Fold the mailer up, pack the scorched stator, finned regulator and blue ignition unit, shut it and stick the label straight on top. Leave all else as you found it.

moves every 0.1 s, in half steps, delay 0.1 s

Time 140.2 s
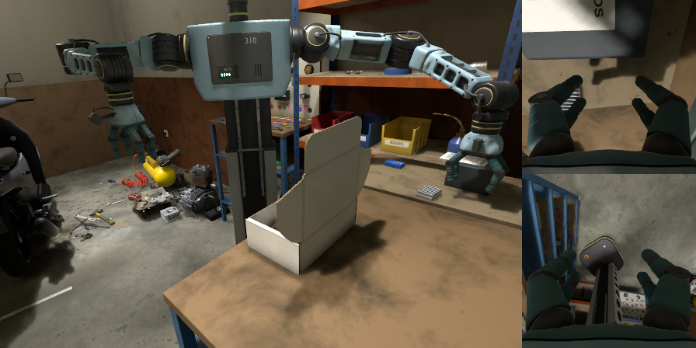C523 R408561431500600500414500551087t519448631i519552632m481551631r481449631e355497486 L635589419500600500564500423070t518543631i519457631m481457631r481544631e609506486

hold
L471498512500502500500
L441498524500504500500
L418498532
L410498538500504500500
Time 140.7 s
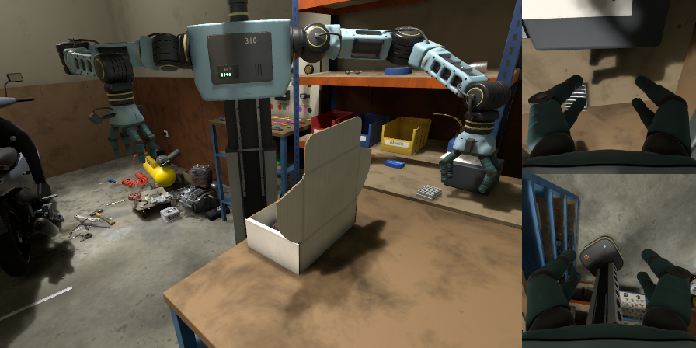C523 R408561431500600500414500551087t519448631i519552632m481551631r481449631e355497486 L631589420500600500563500422070t518543631i519457631m481457631r481544631e609503488

L410498538500504500500
L415500535501504502500
L439500524
L467500513501502502500
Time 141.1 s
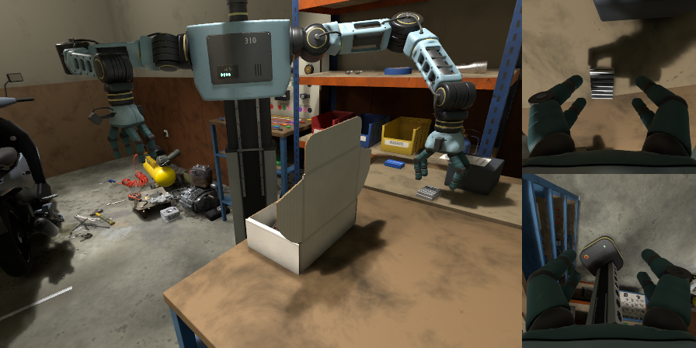C523 R408561431500600500414500551087t519448631i519552632m481551631r481449631e355497486 L615589427501600500561499421070t518543631i519457631m481457631r481544631e609494491

hold
hold
hold
L494518505
L488536505500502500500
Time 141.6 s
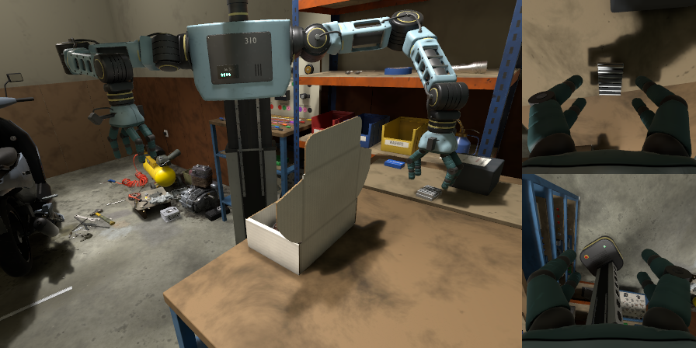C523 R408561431500600500414500551087t519448631i519552632m481551631r481449631e355497486 L612589428500600500560500420070t518543631i519457631m481457631r481544631e609492492

L488552505
L493554502
L498538501
L499520502
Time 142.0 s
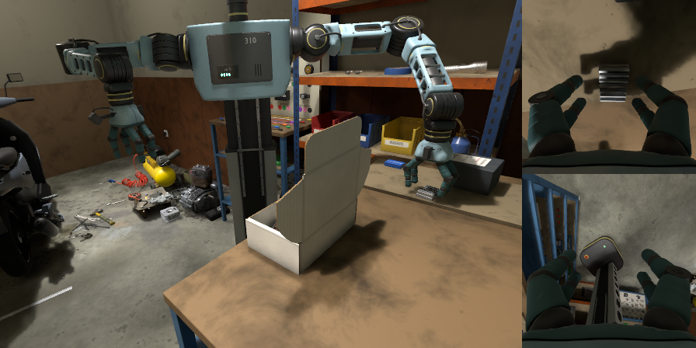C523 R408561431501600500414500551087t519448631i519552632m481551631r481449631e355497486 L611596428500600501560501420070t518543631i519457631m481457631r481544631e610497490

hold
hold
hold
Lt500488500i500511500m500512500r500489500
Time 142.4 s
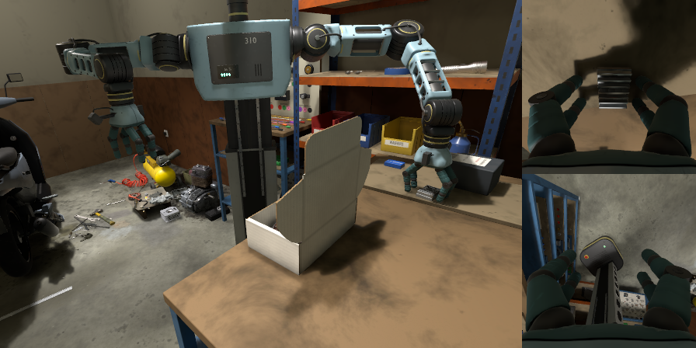C523 R408561431500600500414500551087t519448631i519552632m481551631r481449631e355497486 L611599428500600500560500420070t518543631i519457631m481457631r481544631e609499490

Li500512500
Lt500488500i500511500m500512500r500489500
Lt500501500i500512500m500512500r500488500
Li500512500m500512500r500488500
